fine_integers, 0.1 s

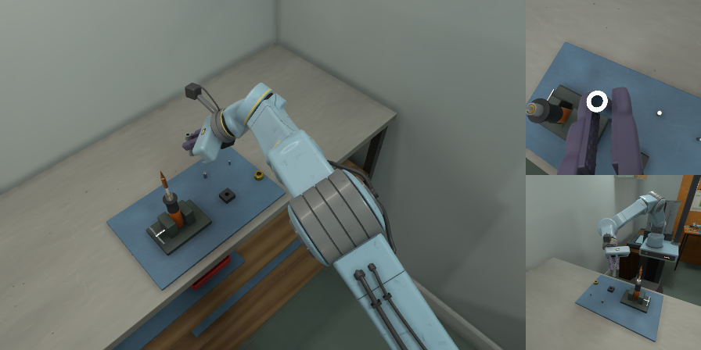R 816 -82 203, 68 45 -58, 56 -83 0, 11. Base. Camera 268 225 825, 46 -43 -78, -70 -71 -2
81605,-8159,20314,-24628,-7498,-12762,1108,0,0,0

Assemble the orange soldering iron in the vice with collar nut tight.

80151,-6246,24338,-24187,-8172,-12565,37,0,26,0
